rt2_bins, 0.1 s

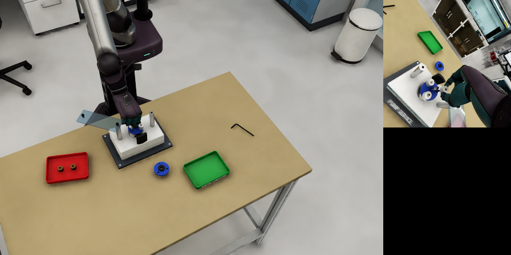R 524 -114 146, 4 -13 -99, 95 31 -1, 5, tips 15 33 124, 15 61 125, 7 45 62, -10 42 56, -22 42 51. Base. Camera 1347 -325 1255, -52 29 -80, 43 90 5

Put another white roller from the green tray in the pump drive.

0 128 128 128 128 128 128 255 128 128 128 128 128 128 128 128 128 128 128 128 128 128 128 128 128 128
